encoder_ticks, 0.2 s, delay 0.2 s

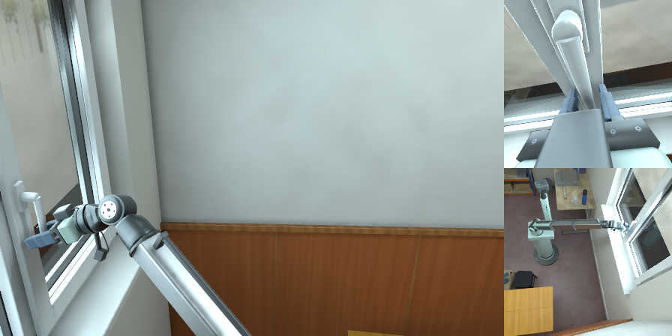R joints -58 123 301 301 34 -63 -30, 543 987 1514, 0 93 -38, 100 0 0, 41. Camera -317 407 2099, 91 8 -41, 9 -100 0
1389,3445,301,301,2430,1333,1704,41

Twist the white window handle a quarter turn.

1389,3445,301,301,2429,1334,1705,1
